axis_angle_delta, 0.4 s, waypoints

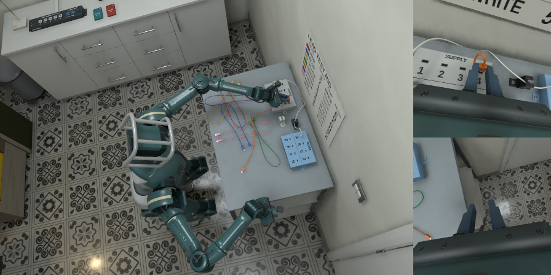R 518 -358 166, 43 1 -90, -1 -100 -1, 26. L 762 233 78, 77 -1 -64, 0 -100 1, 15. Base. Camera 402 -608 1699, -7 41 -91, 97 -19 -16

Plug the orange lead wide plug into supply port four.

right position: 0.0 0.0 0.0
left position: 0.3 -0.1 -0.6; rotation: 0.11 -0.95 -0.30 0.2; gripper: 0.0
